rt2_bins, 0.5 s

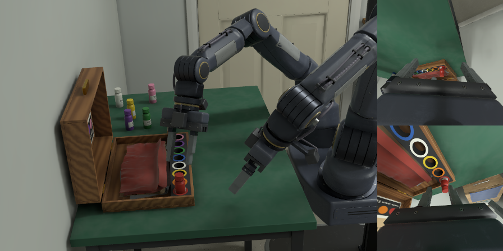R 524 240 99, 20 43 -88, -90 43 0, 41. L 374 350 110, 45 -27 -85, 52 85 0, 110. Base. Camera 508 1302 734, -1 -89 -46, -100 4 -6

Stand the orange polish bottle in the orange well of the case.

0 132 50 136 128 127 107 153 128 128 128 128 128 128 1 128 128 128
